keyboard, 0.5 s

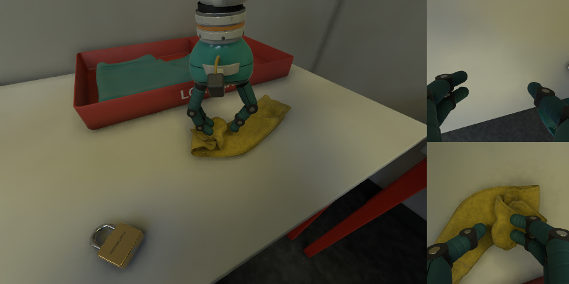R 16 209 255, 5 100 1, -100 5 6, 30, tips 0 -24 145, 12 24 146, -12 23 146. L -371 60 20, -2 98 18, 99 -1 15, 78, tips 0 48 146, 12 -47 147, -12 -47 147. Base. Head -40 45. Camera 1047, 0 71 71, 100 0 0

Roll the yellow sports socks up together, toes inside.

R> a11 r15 s3 l5 middle 0 0 1
